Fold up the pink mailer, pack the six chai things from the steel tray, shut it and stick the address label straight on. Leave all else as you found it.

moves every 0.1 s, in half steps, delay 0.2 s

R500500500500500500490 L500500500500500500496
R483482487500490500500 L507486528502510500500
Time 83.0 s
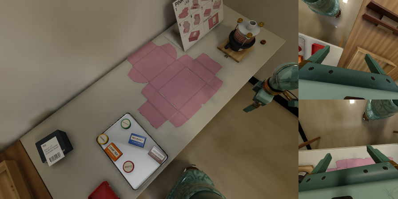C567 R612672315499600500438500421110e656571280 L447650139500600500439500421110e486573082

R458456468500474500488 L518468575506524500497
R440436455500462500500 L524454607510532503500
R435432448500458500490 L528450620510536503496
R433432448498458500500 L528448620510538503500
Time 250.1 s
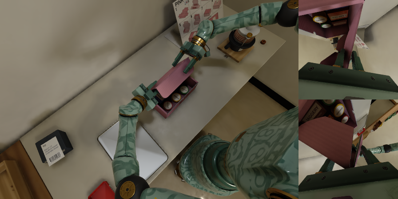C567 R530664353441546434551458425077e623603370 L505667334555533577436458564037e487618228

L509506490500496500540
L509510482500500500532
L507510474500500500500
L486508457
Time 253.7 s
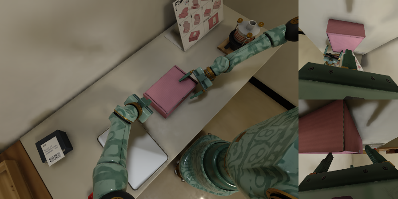C567 R541691339422553466550519415100e643621370 L495669313539573556429486569000e483589223

hold
hold
L500500502
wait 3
R513462515499496490481 L470504500517504523510
R524418533503490486460 L440508499534508544515
R529400552509484482460 L428508496543510554500
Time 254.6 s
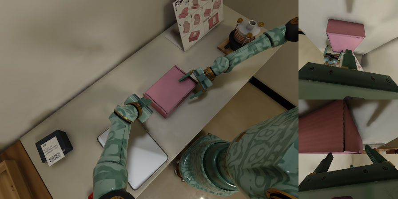C567 R542691339422553466550519415100e643621370 L495670313539573556430484569000e483589223

R539416560511478477460 L430508496545512554507
R542422570513476473460 L430506498545512554500
R538430568513478473478e489392489 L428506496545510556508e506552458
R526454543509486482500 L428504494545508556500e525610439
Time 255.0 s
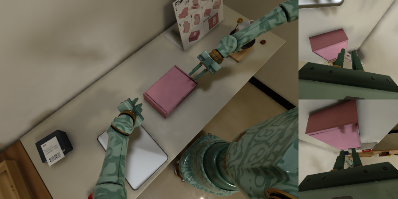C567 R549673350435565461562516423012e641595375 L480672313518564575450440562022e482597213

R511482519504494492500 L424506494545506558500e537636440
L433510482532502546500
L461502484
R502498498
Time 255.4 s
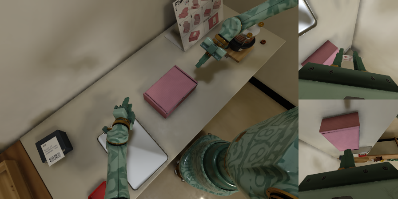C567 R554666358445573460569514429000e641581373 L468673313505544590479413544030e485615203

L504498502502500500500
hold
hold
hold
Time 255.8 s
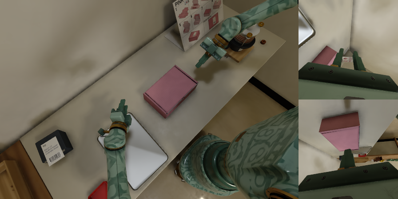C567 R554665358445574460570514430000e640580373 L466673312503541591484410541030e488621200

B502506502
B506516507
B510528513
B513538519
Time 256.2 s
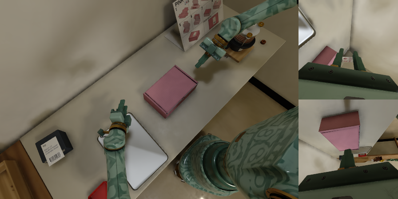C567 R552665357445573460570514430000e639580373 L464672311502541591484410541030e487621199

L494502496 B516547524
B518555528
B520561530
B521564531
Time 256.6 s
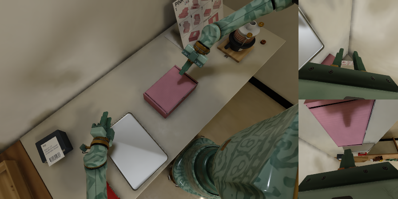C567 R529665346448573457574514434000e618580367 L444673294497541591481410540030e475621186

R498498498 B521564531
B520563531
B519559529
B517552526
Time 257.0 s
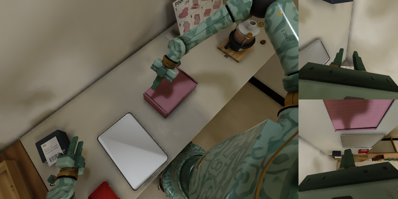C567 R495665325452574452580514441000e583580355 L415673266489541591477410538030e457621162

B515544522
B512534516
B508523511
B504511506
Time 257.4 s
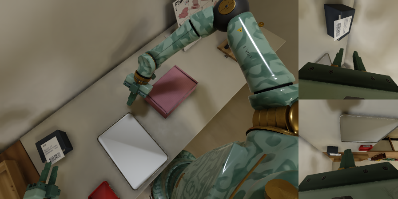C567 R469665307456574449584514447000e553580342 L394673242482541590475410536030e442621140

hold
hold
hold
hold
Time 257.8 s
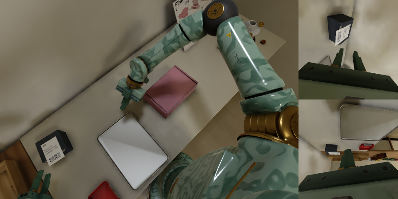C567 R465665303456574448584514448000e545580338 L390673237481541589474410536030e439621134

hold
hold
L500526502
L498556506500498500497
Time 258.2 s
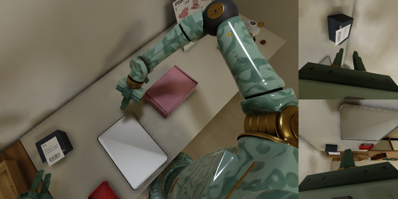C567 R465665303456574448584514448000e545580339 L390673237481541589474410536030e439621134

L500572506
L498568508
L497554514500498502500
L497538522
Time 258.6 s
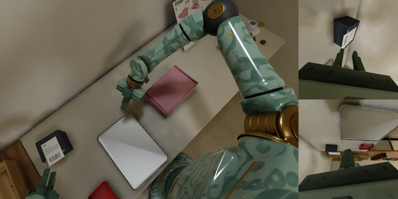C567 R465665303456574448584514448000e545580339 L390684239481541589474410536027e440628138

L495526528
L494518532
L493508528
L493498522
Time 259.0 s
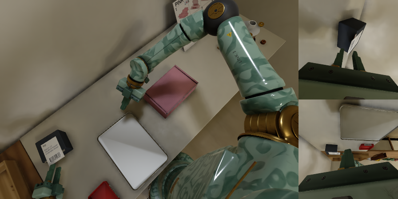C567 R465665303456574448584514448000e545580339 L389692244480541589475410535027e442636145

L491492516
L493490514500500500497
L491488512
L493486512
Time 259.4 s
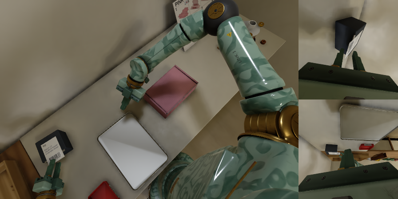C567 R465665303456574448584514448000e545580339 L387692248480541589474410535027e441637150

hold
hold
L500498500
L500498500500500500476
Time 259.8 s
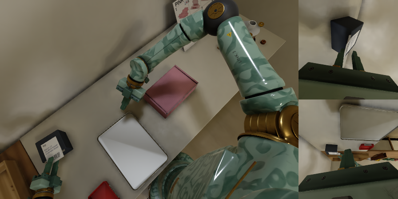C567 R465665303456574448584514448000e545580339 L386690250480541589475410535024e440635152

hold
hold
hold
hold
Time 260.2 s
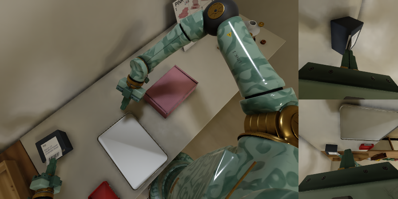C567 R465665303456574448584514448000e545580339 L386690250480541589474410535000e440635152

hold
L502498498
L504490494
L509480486
L513464473
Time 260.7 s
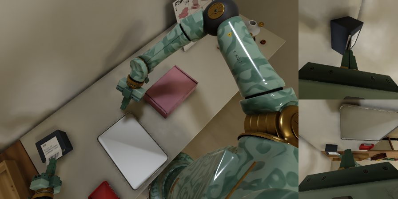C567 R465665303456574448584514448000e545580339 L386689250480541589475410535000e440635152

L514450467
L512442467
L512438469
L510436468
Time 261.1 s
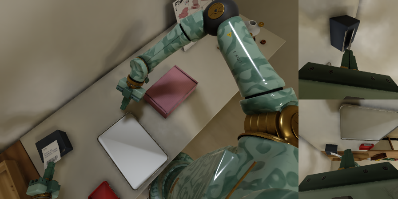C567 R465665303456574448584514448000e545580339 L388683245479541589474410535000e439630144

L507442472
L505462484
hold
L500496500
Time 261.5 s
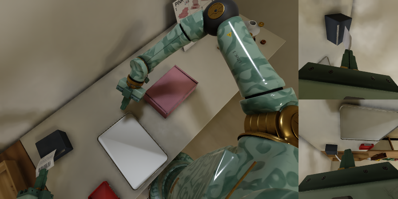C567 R465665303456574448584514448000e545580339 L390671239479541589474410535000e438620135

hold
hold
hold
hold
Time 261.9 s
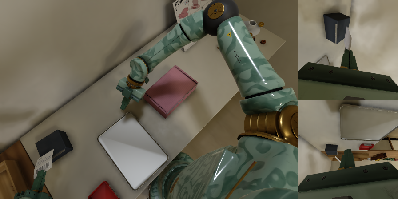C567 R465665303456574448584514448000e545580339 L390669238480541589474410535000e438618134

hold
hold
L500498498
hold
hold
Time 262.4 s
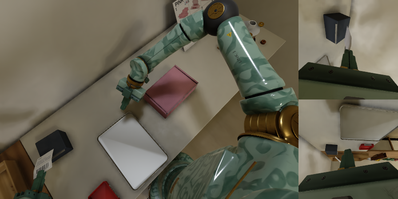C567 R465665303456574448584514448000e545580339 L390669238480541589474410535000e438618134

hold
B499499500
B497494498
B494487494
B491480491
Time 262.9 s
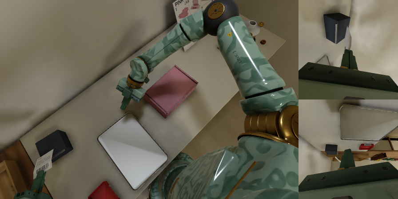C567 R465665303456574448584514448000e546580339 L390669238480541589474410535000e438618134

B487474489
L504498500 B484469486
B482464484
B480459482
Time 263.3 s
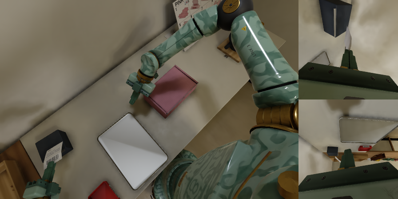C567 R477665311455574450583514446000e556580343 L400669248482541590475410536000e444618141

B478455480
B476452479
B475452479
B475450478
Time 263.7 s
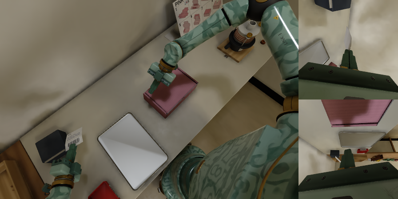C567 R499665325452574452580514441000e579580352 L419669266487541590477410537000e456618156

B476451478
B476453480
B477455481
B480459482
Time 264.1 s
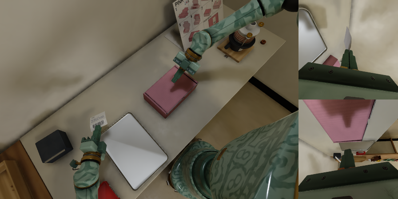C567 R527665339449574455576514436000e608580361 L443669286493541591480410539000e473618173

B482463484
B485469486
B487475489
B491481492
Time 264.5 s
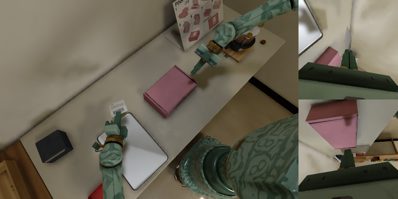C567 R549665349447573458573514433000e633580368 L463668300497541591482410540000e488618187

B494488495
B497495497
hold
hold
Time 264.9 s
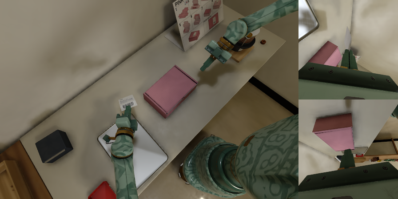C567 R559665353446573459571514431000e645580370 L472668306499541591483410540000e496618193

hold
hold
hold
hold
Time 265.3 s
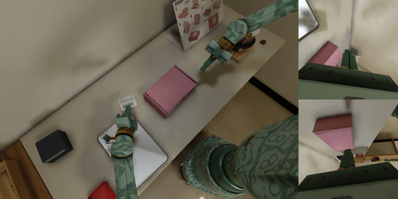C567 R559665353446574459571514431000e645580370 L472669306499541591483410540000e496618193

R467506516e480524501 L546502510506488504500
R436512535e458546500 L591502521512478507500
R422518542500502500500e440554495 L613504526514472509500
R422516544 L611504526514472509500
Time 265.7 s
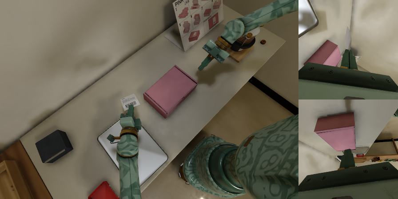C567 R554666355446574459571514431000e644582370 L478669307494538592482409537000e496618193

R420514542 L611504526514472509500
R424514538500504500500 L611504526514472509500e523572549
R453510524 L604506538512476509500
R481504511 L599512551508482506500
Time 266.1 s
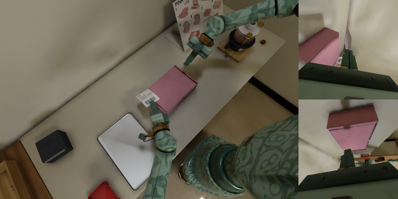C567 R538669364446574459571513431000e630592368 L501670313473529592482405524000e498626196

L593516567506488504500
R502498500502500502500 L586518577e553562595
L578522584e553546597
L572522582500498500500e553536593
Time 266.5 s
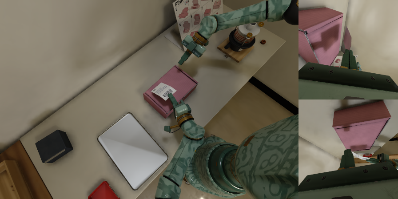C567 R534670366446574460570513430000e623596365 L521673324462523590483403517000e507643211

L547514551
L519504519
L500498500
hold
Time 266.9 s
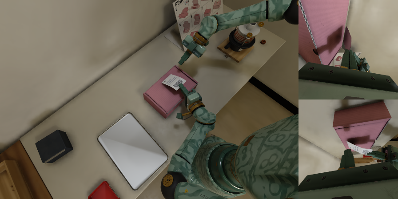C567 R534671367445573460570514430000e624596366 L534677338461522589483403517000e517650228

hold
hold
hold
hold
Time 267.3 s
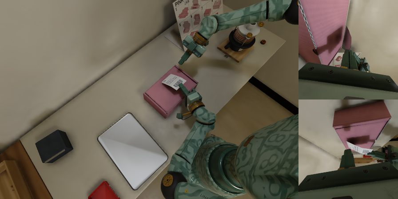C567 R534670366445574460570514430000e624596366 L533676338461523589483403517000e517650229

R479512481 L502516502
R458528462 L504532506
R446536453 L506540504
R448536455500500500500 L506538500
R452538455 L504530498
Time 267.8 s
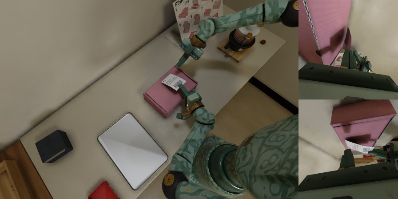C567 R530673363445573460570514430000e620599364 L534680339461522589483403517000e518651229

R456536458 L504522498
R471522472 L502518496
R491510489 L502514496
R500518500 L502508498
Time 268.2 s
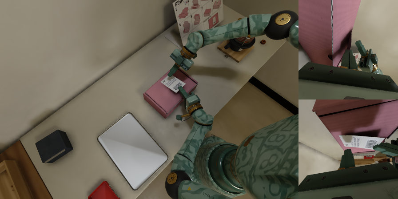C567 R519681353446574459570514430000e610606357 L534686339461522589483403517000e521654230

R502532502
R500530500
R502518498 L502498500
R502510500
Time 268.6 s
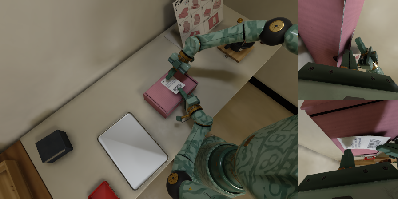C567 R518686352445573460570514430000e608610354 L535689338461522589483403517000e522654229

R502510500 L502498500500500500510
L500494500
L502490498
L511492489
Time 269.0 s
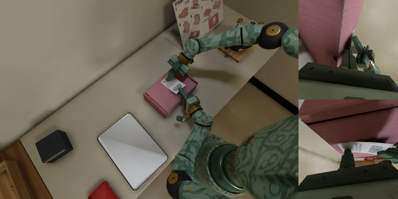C567 R518688352445573460570514430000e607613353 L535688338461522589483403517010e522654229

L521494479e501504490
L525496473
L520494469500500500505
L501484448
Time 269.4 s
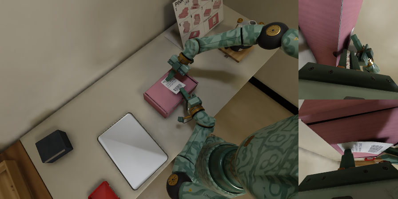C567 R518688352445573460570514430000e607613353 L537687336461523589483403517010e522655228

R500504500 L474470425500500500508
R500494500 L446470417e450468419
R502484498 L428474420502498500508e446454419
R513480487 L420478426
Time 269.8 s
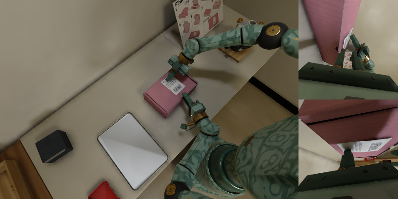C567 R518688352445573460570514430000e607613353 L538684325461523589483403518022e519654218

R527486473 L425480432
R536496466 L452486455500500502500
R534504468 L481494483
R521512481
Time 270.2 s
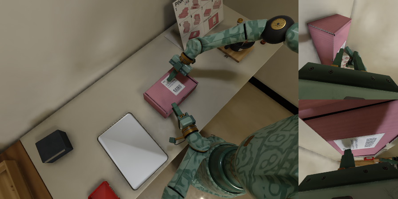C567 R520686350445574460570514430000e611608357 L522679310461523589482403517030e509644202

R508514494
R502514498
R500510498
R500496498
